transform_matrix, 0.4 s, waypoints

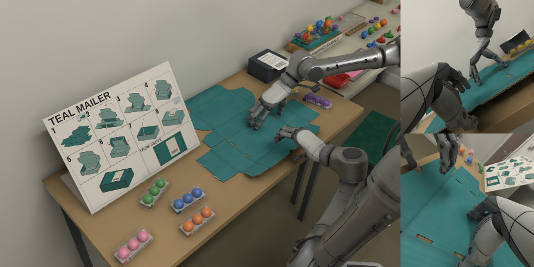R 618 -58 14, 13 1 -99, 13 99 3, 104, tips 8 -13 132, 23 111 135, 5 111 134, -11 113 131. L 464 20 42, 60 1 -80, -80 -1 -60, 61, tips 12 -12 134, 25 -89 136, 6 -89 135, -11 -91 131. Base. Camera -4 819 916, 55 -49 -68, -66 -75 0
right matrix: -0.983 0.128 0.129 0.618 0.131 0.991 0.015 -0.058 -0.126 0.032 -0.992 0.014; gripper: 0.104; thumb: 0.008 -0.013 0.132; index: 0.023 0.111 0.135; middle: 0.005 0.111 0.134; ring: -0.011 0.113 0.131
left matrix: 0.011 -0.803 0.596 0.464 -1.000 -0.005 0.012 0.020 -0.006 -0.596 -0.803 0.042; gripper: 0.061; thumb: 0.012 -0.012 0.134; index: 0.025 -0.089 0.136; middle: 0.006 -0.089 0.135; ring: -0.011 -0.091 0.131
base: 0.000 0.000 0.000

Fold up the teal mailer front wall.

right matrix: -0.987 0.120 0.107 0.615 0.121 0.993 0.006 -0.061 -0.105 0.019 -0.994 -0.003; thumb: 0.008 -0.009 0.133; index: 0.025 0.111 0.135; middle: 0.007 0.111 0.135
left matrix: -0.004 -0.806 0.592 0.495 -1.000 0.004 0.000 0.043 -0.003 -0.592 -0.806 0.052; index: 0.025 -0.090 0.135; middle: 0.006 -0.090 0.135; ring: -0.011 -0.090 0.131
